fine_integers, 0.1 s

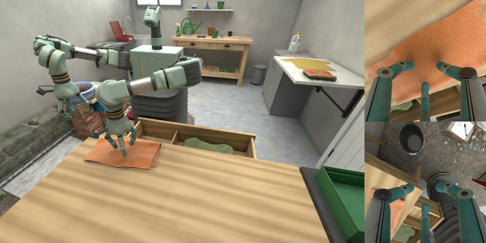R 482 -239 958, 0 0 -100, -100 1 0, 52, tips 0 -34 146, 30 17 147, -29 17 147. L 562 33 885, 0 0 -100, 7 -100 0, 54, tips 0 35 147, 30 -18 147, -30 -18 147. Base. Camera 994 381 1358, -80 -19 -57, -24 97 1
48179,-23902,95819,22139,-22254,19,5221,0,-3420,14631,2950,1679,14650,-2948,1729,14677,56211,3319,88542,31353,1064,20,5395,0,3480,14678,3050,-1772,14696,-3004,-1769,14663,0,0,0

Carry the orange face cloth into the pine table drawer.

48172,-23915,95815,22133,-22248,32,5260,0,-3390,14620,2970,1679,14647,-2998,1736,14659,56071,3230,87671,31354,1069,30,5427,0,3468,14674,3060,-1792,14690,-3025,-1768,14657,-19,25,0
